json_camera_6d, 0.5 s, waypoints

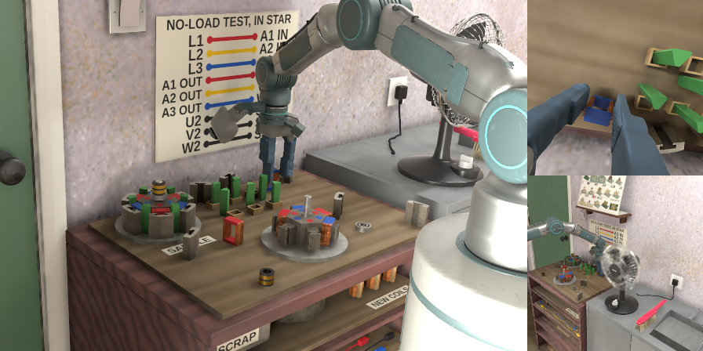R 14 2 1630, -6 94 33, -80 15 -57, 37. Camera 604, 6 -94 -34
{"arm": {"position": [0.014, 0.002, 1.630], "rotation": [0.592, 0.303, -0.747, -0.804, 0.153, -0.575], "gripper": 0.037}}

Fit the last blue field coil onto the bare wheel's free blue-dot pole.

{"arm": {"position": [0.015, -0.006, 1.624], "rotation": [0.588, 0.304, -0.750, -0.807, 0.155, -0.570], "gripper": 0.028}}
